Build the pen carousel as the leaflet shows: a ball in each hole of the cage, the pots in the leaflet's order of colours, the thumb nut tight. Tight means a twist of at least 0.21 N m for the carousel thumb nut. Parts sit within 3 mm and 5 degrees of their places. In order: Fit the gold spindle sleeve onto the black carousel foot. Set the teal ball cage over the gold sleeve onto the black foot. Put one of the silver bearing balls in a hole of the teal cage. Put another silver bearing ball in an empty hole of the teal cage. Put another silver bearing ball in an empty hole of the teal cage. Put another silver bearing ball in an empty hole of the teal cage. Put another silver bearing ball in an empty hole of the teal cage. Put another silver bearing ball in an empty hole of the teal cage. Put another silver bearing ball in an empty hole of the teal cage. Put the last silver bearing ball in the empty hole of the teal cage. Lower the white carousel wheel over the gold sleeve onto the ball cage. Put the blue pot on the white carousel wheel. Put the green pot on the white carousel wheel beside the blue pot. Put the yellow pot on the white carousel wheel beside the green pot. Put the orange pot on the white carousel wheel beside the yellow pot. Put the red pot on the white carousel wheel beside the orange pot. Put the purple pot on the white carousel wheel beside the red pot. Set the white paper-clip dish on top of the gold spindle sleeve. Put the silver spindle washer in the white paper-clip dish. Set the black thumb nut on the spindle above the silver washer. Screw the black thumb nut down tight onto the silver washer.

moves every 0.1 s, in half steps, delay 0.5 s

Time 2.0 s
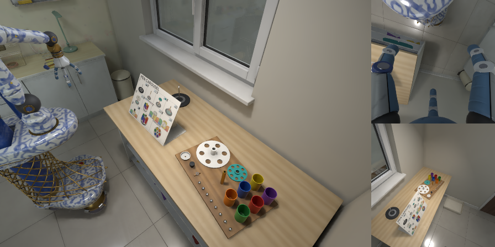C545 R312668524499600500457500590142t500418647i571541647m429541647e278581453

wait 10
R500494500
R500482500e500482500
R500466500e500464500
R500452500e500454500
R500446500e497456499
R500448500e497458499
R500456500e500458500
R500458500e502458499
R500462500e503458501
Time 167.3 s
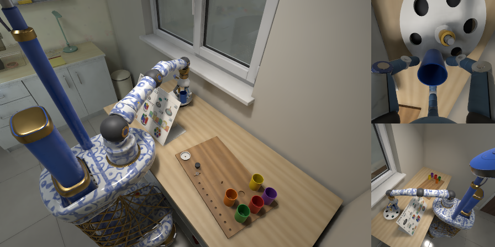C545 R498710534498600499596502527060t500461641i533518640m467519640e458633465

R532480400
R533488397
R536492394
R535494392
R533494393
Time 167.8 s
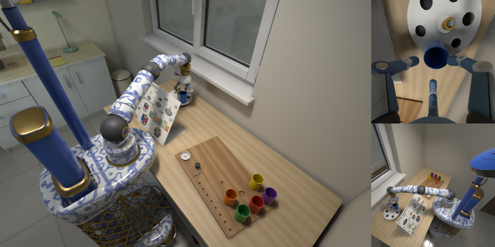C545 R501701525498600500596502526063t500460642i534519641m466520641e454613461

R535496396
R534498395
R534500395
R534500395499500498500e515472463
R534500395e515476463
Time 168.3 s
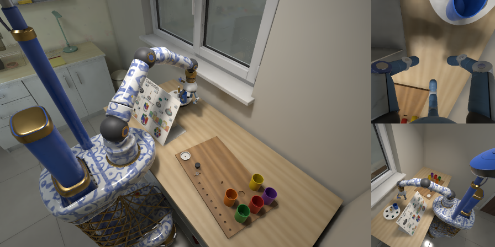C545 R510698497498600500596502526063t500460642i535520641m466520641e455596450

R534500395
R534500395
R536500394
R536500394
R534500395
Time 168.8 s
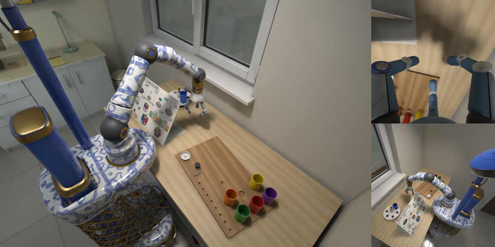C545 R519698469499600500596501526063t500460642i535520641m466520641e460587439

R534500395
R534502395
R534502395
R534500395
R534500395499500498500
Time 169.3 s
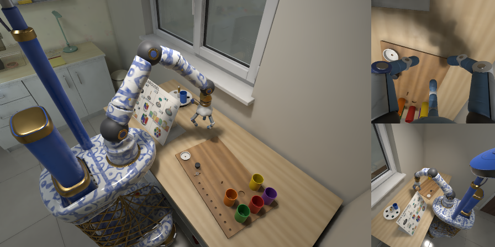C545 R527698441499600500596501526063t500460642i535520641m466520641e467583427

R535502392e533508460
R536502394e534512462
R534502395e536514457
R536500394e534516453
R535502392e536520450
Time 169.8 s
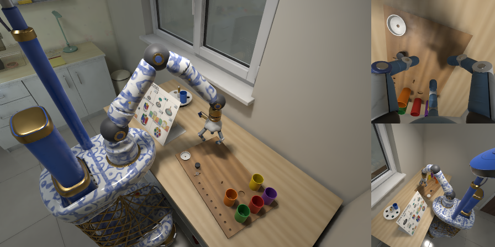C545 R536698413499600500596501526063t500460642i535520641m466520641e476582415

R534502395e533522449
R534504395e534526447
R534504395e533528445
R531506394e532532443
R529506394501500497500e530536442
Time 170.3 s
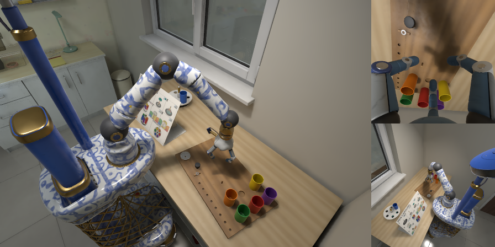C545 R545699385499600500596501526063t500460642i535520641m466520641e485587403

R529510394
R527514395
R523520401
R519524412
R515528437
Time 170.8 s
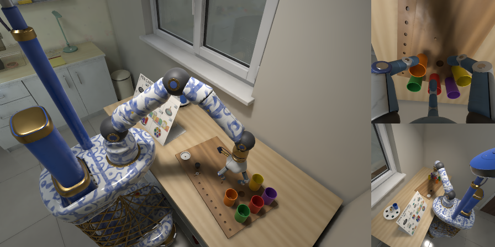C545 R554700357499600500596501526063t500460642i535520641m466520641e494595388

R508528466
R503518488
hold
hold
hold
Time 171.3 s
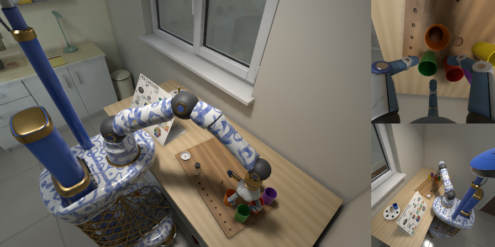C545 R560705331499600501596501527063t500460642i535520641m466520641e501608372

hold
R498514501
R498530501
R498538501
R500532500499500498500t500502498i497499497m503498497
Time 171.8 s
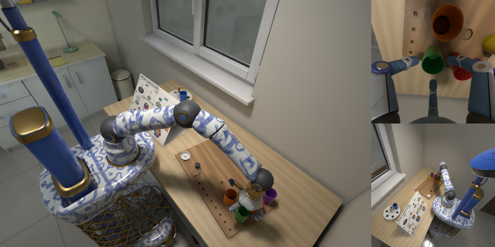C545 R561708328499600500596500527063t500460642i535520641m466520641e501610371

R498520501t500506493i495497494m505497494
R498508501
R500502500i496498494m504498494
Ri496498497m504498497
Ri496498498m504498498
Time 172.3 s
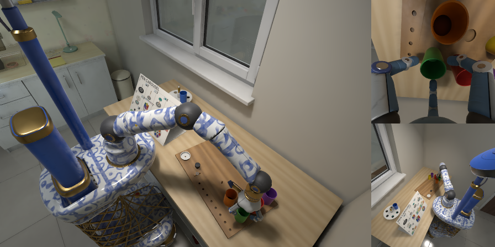C545 R561714328500600500596500527063t500460642i534520641m466520641e503613371

Rt500502499i500500501m499500501
Ri499500500m500500499
Rt500501502i496498498m504498498
Rt500503502i492496496m509496496
Rt500505500i490495495m510495496
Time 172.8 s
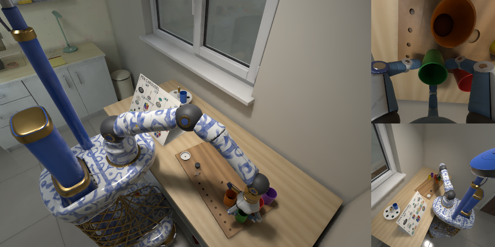C545 R560716328500600500596500527050t500466635i528516634m472516634e503613371

R500496500t500506498i491496496
R500482500m508496497
R499462498500498500500i492496497
R497434493500492500500
R494412490502486499500
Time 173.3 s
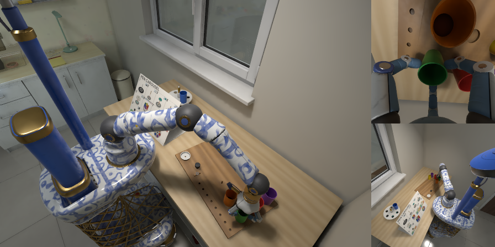C545 R560716328500600500596500526048t500466637i527515633m473515633e503613371

R483400501502476499500
R475398517502470499500
R467412551502468499500
R464430578502470499500e452426551
R462448596502474499500e452434557
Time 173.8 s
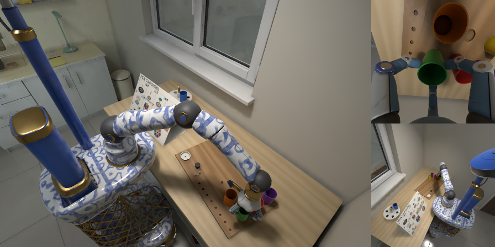C545 R560706327500600500595500530047t500467636i527515633m473515633e499606371

R463458602503478501500
R464466604503480501500
R464470606503480501500
R464474611502480499500
R463476609502482499500
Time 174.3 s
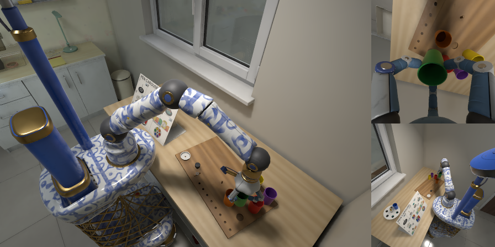C545 R553684339502600502584497554047t500467636i527515633m473515633e487587380

R463476609503482501500
R463476609501482502500
R463478609500482500500
R461478610502484499500
R462478605502484499500t500506498i492497498
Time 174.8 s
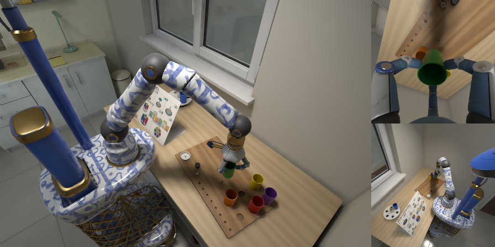C545 R543675366503600503573495568047t500467636i527515633m473515633e472574391

R462480605502484499500
R463480607502484499500
R463480607503484501500
R463482607503484501500
R461482608502482499500
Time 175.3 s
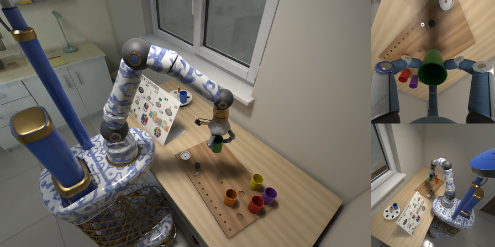C545 R534669395504600504562494578047t500467636i527515633m473515633e458567397

R460482606501484497500
R461482608502484499500
R462484605502484499500t500506497m507497498
R462486605502484499500
R462488605502484499500
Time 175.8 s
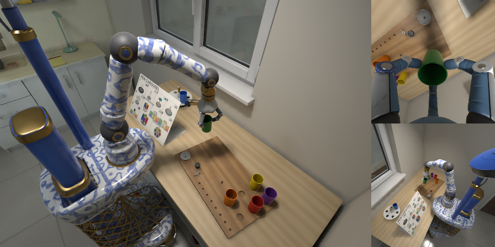C545 R524664424504600506549493587047t500467636i527515634m473515633e450565401

R460490606502484499500
R460490606501484497500
R458492607503484497500
R458494607504484498500e499516548
R458498607502484499500e501520554
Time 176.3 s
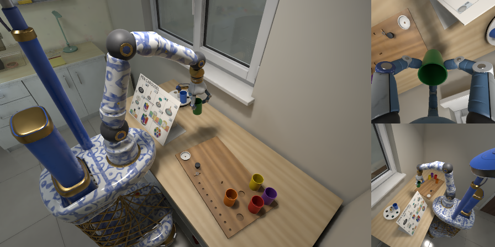C545 R513660452505600507536492593047t500468636i527516634m473516634e448566407

R456502607501484497500
R457506605503484497500
R455512604503484497500
R454520602501482497500
R452530598501482497500
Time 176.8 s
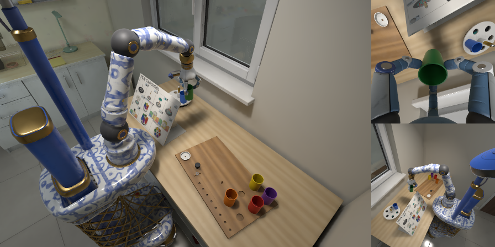C545 R503658481505600508522491597047t500468635i527516634m473516634e448570419

R454542591504482498500
R455560584504484498500
R459574572503484497500
R467590555503486497500
R474600541502488499500
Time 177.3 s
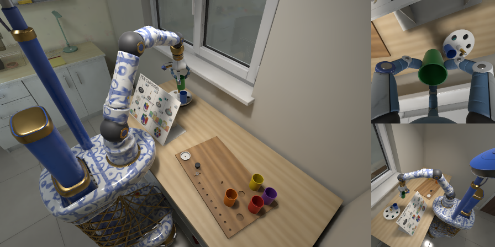C545 R491662508506599509506491599047t500468635i527516634m473516634e449579435

R483604527502494499500
R492600516
R498576505
R500552500
R501526497
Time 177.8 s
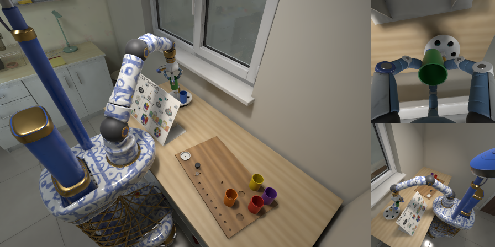C545 R480681527507599510492490599047t500468635i527516634m473516634e449592450

hold
R502498499
hold
R500500500
R503510503
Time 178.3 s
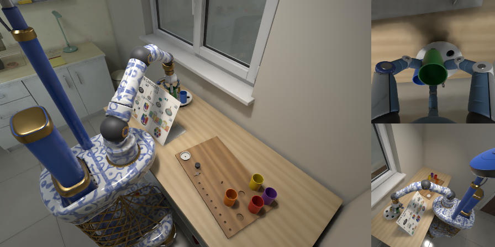C545 R478701531507599511490490599047t500468635i527516634m473516634e450600456

R508520508503498501500
R508526510
R508526508503500501500
R504520505
R501514502
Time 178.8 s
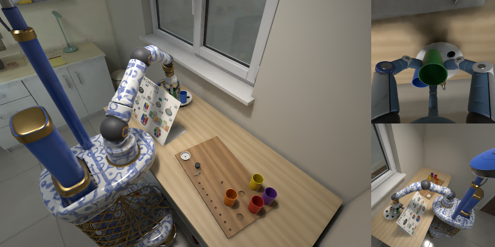C545 R478702531507599511490489599047t500468635i527516634m473516634e450601456

R499508498
R498506494
R498504494498500501500
R497504497496500502500i493495497m508497498
R502504504490500506500
